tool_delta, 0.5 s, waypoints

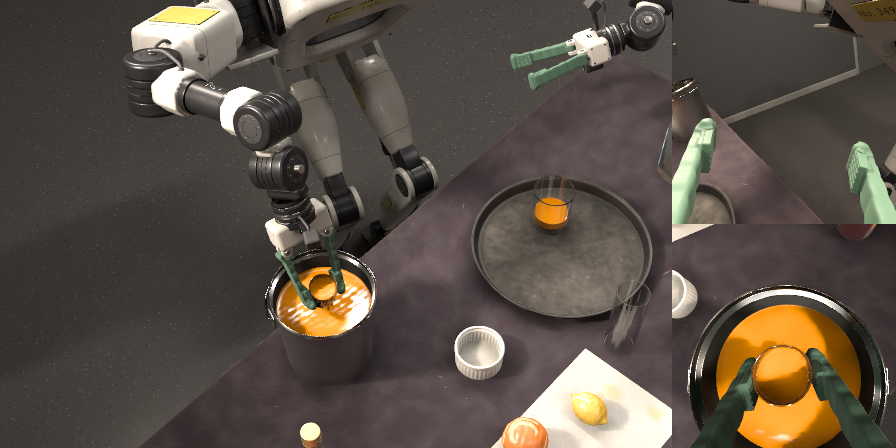R -117 1388 966, 22 92 -34, -84 0 -54, 42. L 290 1381 1484, -96 19 -22, -12 43 89, 124. Camera 1585, -5 78 63, 100 7 0

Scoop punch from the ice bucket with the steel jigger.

R521500466500530500494 L500500500
